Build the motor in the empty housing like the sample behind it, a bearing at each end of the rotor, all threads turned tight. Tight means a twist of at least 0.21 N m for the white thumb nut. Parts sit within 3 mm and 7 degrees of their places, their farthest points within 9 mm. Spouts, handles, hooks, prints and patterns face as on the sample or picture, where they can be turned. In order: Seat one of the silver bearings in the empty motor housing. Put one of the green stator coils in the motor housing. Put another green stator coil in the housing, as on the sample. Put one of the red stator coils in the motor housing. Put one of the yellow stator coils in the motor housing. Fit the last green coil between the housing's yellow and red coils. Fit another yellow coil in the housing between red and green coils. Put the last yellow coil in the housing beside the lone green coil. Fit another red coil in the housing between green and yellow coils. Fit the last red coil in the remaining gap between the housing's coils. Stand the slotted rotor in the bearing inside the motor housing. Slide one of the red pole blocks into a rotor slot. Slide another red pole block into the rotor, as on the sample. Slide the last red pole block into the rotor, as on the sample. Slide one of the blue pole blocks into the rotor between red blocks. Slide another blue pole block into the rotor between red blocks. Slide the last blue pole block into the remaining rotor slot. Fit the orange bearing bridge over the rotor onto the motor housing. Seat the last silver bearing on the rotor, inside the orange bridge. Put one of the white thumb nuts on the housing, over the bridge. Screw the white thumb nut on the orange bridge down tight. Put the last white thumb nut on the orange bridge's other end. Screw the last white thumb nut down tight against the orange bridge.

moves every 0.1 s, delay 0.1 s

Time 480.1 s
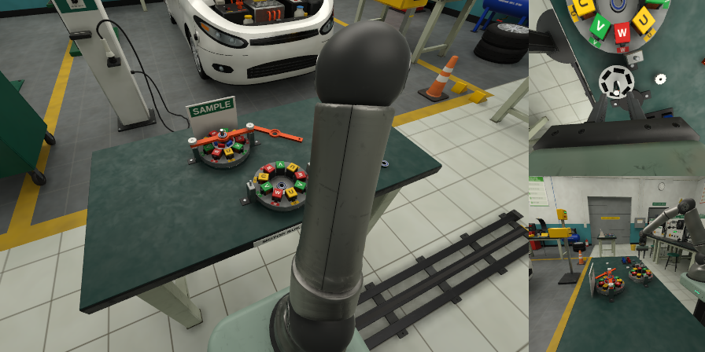C549 R560637384500600500479500598034e527530315

hold
R499505500
R498511500
R498517500
R499520500
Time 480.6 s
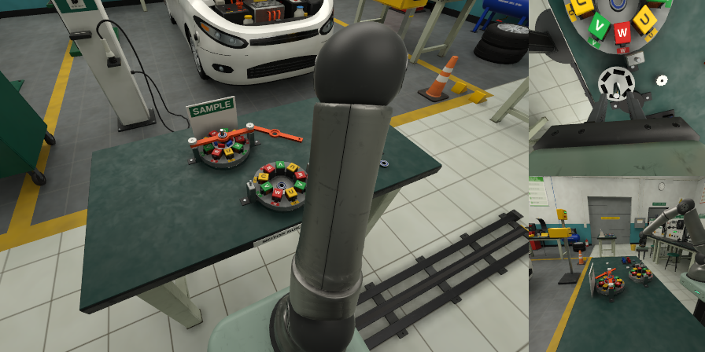C549 R559641384500600500479500598034e527530316

R500521500
R500520500
R500517499
R500513500
R500507500
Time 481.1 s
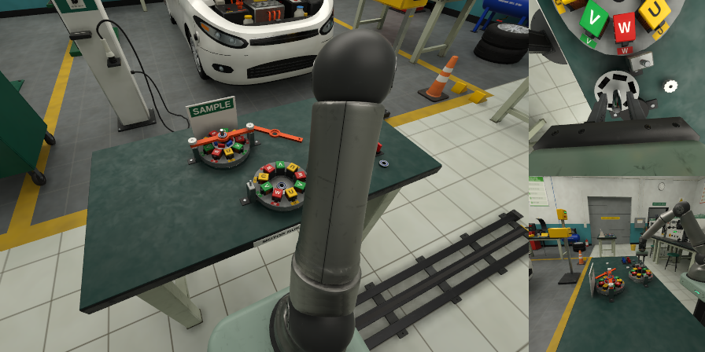C549 R559651384500600500479500598034e528534322

R500503500
hold
hold
R500500500500500500466
hold
